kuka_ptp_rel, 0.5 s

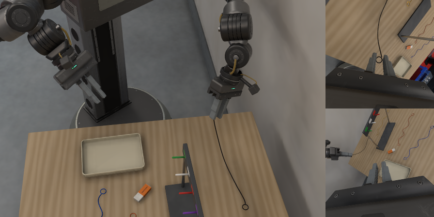R joints 87 69 -52 133 -84 -7 -28, 508 -353 297, 67 24 -71, 9 -97 -24, 12. L joints 98 -1 -107 51 -55 24 -30, 677 -43 142, 12 -43 -90, -7 -90 42, 19. Torso joints 693. Camera 1206 -696 1123, -51 41 -76, 63 77 0

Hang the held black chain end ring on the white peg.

R: PTP_REL {A1 14.73, A2 -9.20, A3 -16.48, A4 -7.11, A5 3.92, A6 4.55, A7 8.98}
L: PTP_REL {A1 0.44, A2 1.08, A3 9.86, A4 -0.06, A5 -4.34, A6 2.06, A7 16.65}
L: GRIP(17.2)
